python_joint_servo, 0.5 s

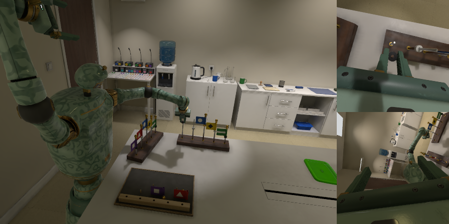R joints 153 42 -35 62 -94 126 -154, 207 -245 894, 25 95 -21, 46 -31 -84, 110. L joints 91 60 -88 80 104 -116 -31, 531 508 205, -1 40 -92, 100 0 -1, 20. Torso joints 310. Base. Camera 685 -914 901, -17 90 -40, 98 20 3
right.servo_j([2.670, 0.732, -0.614, 1.079, -1.645, 2.206, -2.693])
right.gripper.move(0.110)
left.servo_j([1.596, 1.042, -1.529, 1.395, 1.814, -2.024, -0.547])
left.gripper.move(0.020)
torso.move(0.310)
base.move(0.000, 0.000, 0.000)

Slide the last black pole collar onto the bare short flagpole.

left.servo_j([1.578, 1.054, -1.516, 1.360, 1.778, -1.986, -0.605])
left.gripper.move(0.000)
